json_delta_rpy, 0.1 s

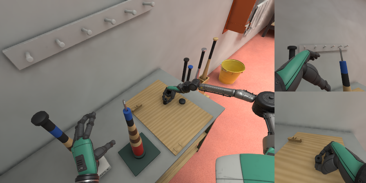R 674 -289 44, 6 55 -83, 99 -13 -1, 13, tips 15 26 125, 15 65 126, 6 44 74, -10 40 66, -22 39 60. L 541 162 412, 55 -71 -44, -66 -5 -75, 96, tips 15 12 123, 21 -106 124, 4 -106 125, -13 -107 122, -28 -104 102. Base. Camera 265 175 839, 57 -35 -75, -63 -77 -11

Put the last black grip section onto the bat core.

{"right": {"grip": 0.00, "thumb": {"thumb_x": 0.0, "thumb_y": 2.2, "thumb_z": -0.9}, "index": {"index_x": 0.4, "index_y": -1.2, "index_z": -1.2}}}
